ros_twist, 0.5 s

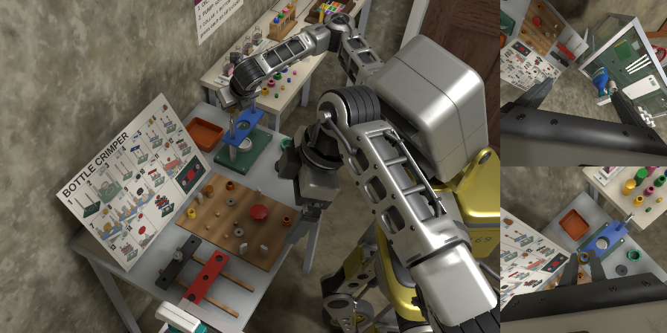R 417 -432 1038, 23 -41 -88, -88 -48 0, 21. L 316 119 1349, 29 -1 -96, 0 100 -1, 110. Base. Camera 386 533 1953, -1 -63 -78, -100 3 0

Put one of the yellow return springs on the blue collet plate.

right_twist: {linear: {x: 0.001, y: -0.002, z: -0.053}, angular: {x: 0.00, y: 0.00, z: 0.00}}
right_gripper: {position: 0.010}
left_twist: {linear: {x: 0.000, y: 0.000, z: 0.000}, angular: {x: 0.00, y: 0.00, z: 0.00}}
left_gripper: {position: 0.110}
cmd_vel: {linear: {x: 0.000, y: 0.000}, angular: {z: 0.000}}
